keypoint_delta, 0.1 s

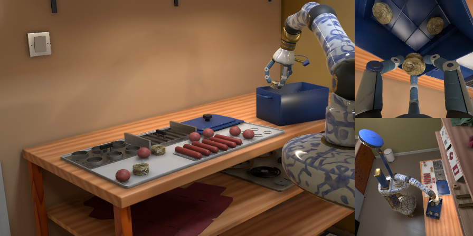R 403 349 1920, -22 96 19, -81 -7 -58, 47, tips 0 -32 147, 28 15 147, -27 16 146. Base. Camera 505, -1 25 97, 100 4 0

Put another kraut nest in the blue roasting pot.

R492539501488499491512502508t500503499i497498499m502498500 B500500500
